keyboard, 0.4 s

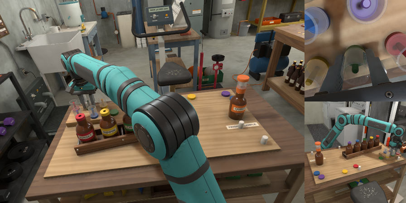R -345 494 738, 0 100 0, -100 0 1, 34. Camera 553, -5 56 83, 100 8 0

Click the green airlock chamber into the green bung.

> d1 r19 x34
